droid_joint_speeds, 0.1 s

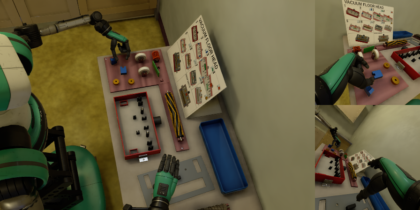R joints 6 41 1 97 111 -61 -74, 481 -224 950, 32 56 -77, 36 68 64, 96, tips 15 -12 123, 21 106 124, 4 106 125, -13 107 122, -28 104 102. L joints 13 49 -6 61 109 -64 -33, 466 409 819, -7 -68 -73, -99 13 -2, 19, tips 16 -22 124, 16 -69 125, 7 -44 73, -10 -40 66, -21 -39 59. Torso joints 309. Base. Camera 295 -560 2171, 17 44 -88, 96 -27 5

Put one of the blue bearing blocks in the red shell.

[0.00, 0.00, 0.00, 0.00, 0.00, 0.00, 0.00, 0.00, 0.000, 0.000, 0.000, 0.000, 0.000, 0.000, 0.000, 0.000, 0.000, 0.000, 0.000, 0.000, 0.000, 0.000, 0.000, -0.07, -0.11, -0.09, 0.10, -0.14, 0.19, 0.08, 0.73, 0.000, 0.000, 0.000, 0.000, 0.000, 0.000, 0.000, 0.000, 0.000, 0.000, 0.000, 0.000, 0.000, 0.000, 0.000, 0.000, 0.000, 0.000, 0.00]
